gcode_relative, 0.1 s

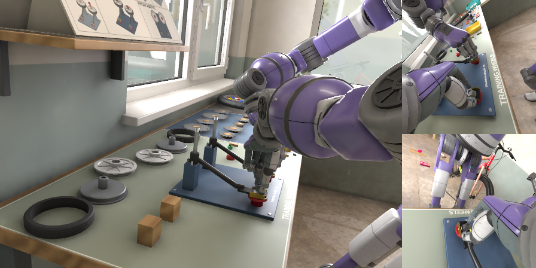R 297 -76 57, 1 0 -100, -79 62 -1, 15, tips 15 26 124, 15 68 125, 6 43 72, -10 40 65. L 295 75 58, -1 0 -100, -38 93 0, 15, tips 15 -26 124, 15 -68 125, 6 -43 74, -10 -40 66. Base. Camera 231 756 349, 29 -92 -27, -94 -33 10

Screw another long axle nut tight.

T1 G91 G1 X-0.8 Y0.7 Z0.1 A0.1 B0.2 C11.6 S15.1
T2 G91 G1 X-0.5 Y-0.1 Z-0.4 A0.4 B-0.1 C11.4 S14.8
